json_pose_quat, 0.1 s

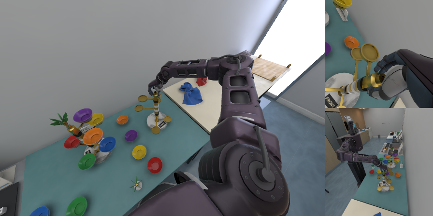R 546 -301 306, -8 -4 -100, 91 40 -9, 32, tips 13 17 104, 20 62 105, 5 62 105, -8 33 55, -18 33 50. Base. Head -36 49. Camera 114 -49 760, 53 -38 -76, -58 -81 0
{"arm": {"position": [0.546, -0.301, 0.306], "rotation": [0.022, -0.544, -0.838, 0.036], "gripper": 0.032, "thumb": [0.013, 0.017, 0.104], "index": [0.020, 0.062, 0.105], "middle": [0.005, 0.062, 0.105], "ring": [-0.008, 0.033, 0.055], "little": [-0.018, 0.033, 0.050]}, "base": [0.000, 0.000, 0.000], "head": [-0.620, 0.860]}

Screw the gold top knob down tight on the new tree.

{"arm": {"position": [0.546, -0.301, 0.307], "gripper": 0.009, "thumb": [0.015, 0.043, 0.096], "index": [0.019, 0.049, 0.103], "middle": [0.005, 0.051, 0.102], "ring": [-0.008, 0.033, 0.052], "little": [-0.018, 0.033, 0.049]}, "head": [-0.619, 0.860]}
